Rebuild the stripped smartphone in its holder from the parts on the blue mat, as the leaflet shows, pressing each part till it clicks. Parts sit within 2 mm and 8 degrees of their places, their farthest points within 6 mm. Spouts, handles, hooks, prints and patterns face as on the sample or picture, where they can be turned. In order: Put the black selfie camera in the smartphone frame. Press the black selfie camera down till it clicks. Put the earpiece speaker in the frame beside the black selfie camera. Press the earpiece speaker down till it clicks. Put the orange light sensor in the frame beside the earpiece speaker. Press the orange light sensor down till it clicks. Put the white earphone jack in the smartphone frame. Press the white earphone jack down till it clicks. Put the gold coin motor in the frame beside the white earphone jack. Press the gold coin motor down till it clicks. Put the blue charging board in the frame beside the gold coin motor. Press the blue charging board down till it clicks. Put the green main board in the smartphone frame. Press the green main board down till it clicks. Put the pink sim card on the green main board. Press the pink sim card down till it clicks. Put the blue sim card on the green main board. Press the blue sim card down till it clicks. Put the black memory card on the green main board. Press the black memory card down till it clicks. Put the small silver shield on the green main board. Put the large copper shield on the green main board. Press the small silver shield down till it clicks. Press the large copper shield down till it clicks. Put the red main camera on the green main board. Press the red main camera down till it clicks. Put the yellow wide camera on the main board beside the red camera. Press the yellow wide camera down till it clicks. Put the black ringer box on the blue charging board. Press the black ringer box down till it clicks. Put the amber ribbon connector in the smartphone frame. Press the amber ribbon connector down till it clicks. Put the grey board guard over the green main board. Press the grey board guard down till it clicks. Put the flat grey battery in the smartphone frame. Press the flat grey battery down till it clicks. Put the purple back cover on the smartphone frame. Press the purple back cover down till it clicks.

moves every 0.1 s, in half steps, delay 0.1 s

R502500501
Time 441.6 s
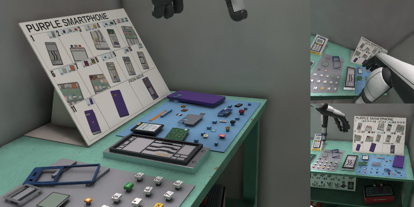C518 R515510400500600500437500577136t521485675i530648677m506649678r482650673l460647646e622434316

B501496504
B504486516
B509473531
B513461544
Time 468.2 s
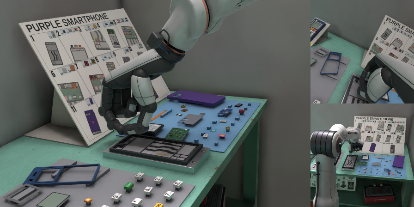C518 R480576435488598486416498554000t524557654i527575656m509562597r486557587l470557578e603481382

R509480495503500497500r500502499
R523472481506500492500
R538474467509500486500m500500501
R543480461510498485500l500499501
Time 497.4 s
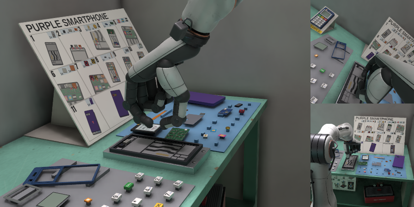C518 R498570427504600497416505554013t524542655i524591657m509562605r486557594l469555584e616478374

Rt495485514i497517518
Rt498487517i498516519
Rt502483514i500512512
Rt502483507i500516504
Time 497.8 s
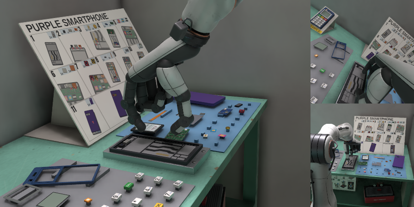C518 R498570427504600497416505554041t520524669i521612674m509562605r486557594l469555584e616478374

Rt501480503i500518501
Rt501483500i500519500
R501500499t501481500i500513501
R500504492t500483498i501511499
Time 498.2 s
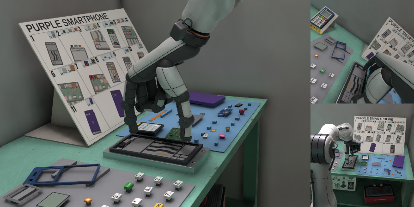C518 R498570427504600497416505554075t522501677i521633678m509562605r486557594l469555584e616478374

R500510489t499489498i500510498
R500516492
R500518494i500504499
R500514497
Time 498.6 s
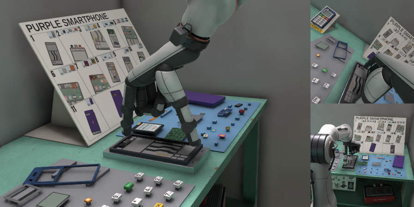C518 R497572426504600497416505554099t522485675i521648676m509562605r486557594l469555584e616478374

R500510500
R503510500500500497500
R504512499
R504518499499500496500
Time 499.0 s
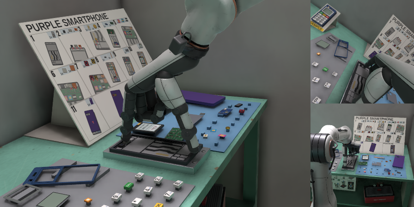C518 R497575425505600498416505554100t521484675i521649676m509562605r486557594l469555584e615478374

R504526499496500493500
R506532497495500491500
R506536497493502490500i501497501
R506536497493502487500
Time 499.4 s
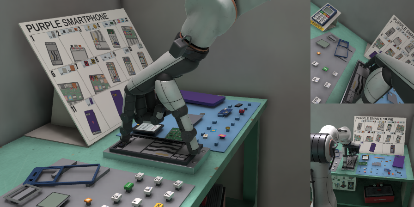C518 R497576425504600499416504554100t521484675i520650675m509562605r486557594l469555584e615478374

hold
Ri502496502
Ri503495502
hold
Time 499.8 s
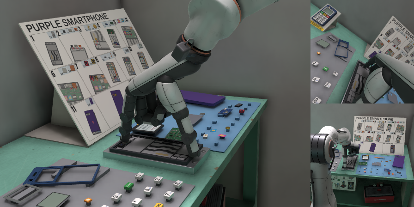C518 R497576425502600500416502554100t521484675i520651675m509562605r486557594l469555584e615478374

Ri503495502
Ri503494502
R506524497
R506514497t500505502i503489504
R506498500t500512502i501483504
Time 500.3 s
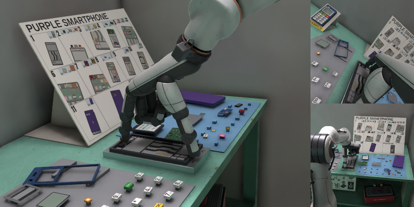C518 R497576425503600499416503554101t521485675i521651675m509562605r486557594l469555584e615478374

R507482502t500516501i500478503
R515480513t500513500i499483501
R526484527494500494500t500509500i500503500
R532490536496500498500t500510500
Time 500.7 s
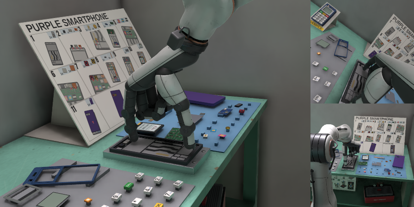C518 R498573426508600497416508554074t522500677i521631678m509562605r486557594l469555584e615478374

R532492536t500514500
R533496535499500501500
R535498536497500503500t500510500
R535500536498500504500t500508496
